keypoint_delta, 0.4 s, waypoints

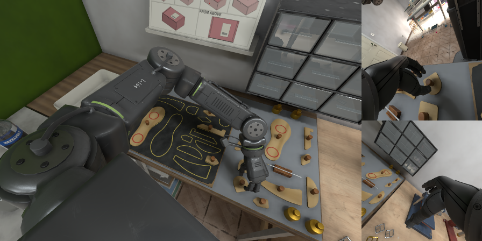R 482 321 -29, 14 94 31, 40 -34 85, 81, tips 13 -10 103, 18 89 104, 3 90 105, -11 90 102, -24 88 86. L 214 556 179, -1 100 -1, -25 0 97, 31, tips 13 -17 105, 20 -61 106, 5 -61 105, -8 -34 55, -18 -33 50. Base. Head 40 52. Camera 613, 0 79 61, 100 0 0

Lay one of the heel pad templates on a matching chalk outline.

R501500500r500500500 L500505500502499493498499507t500494500i499506500m500505500r500500500l500500500 B500500500
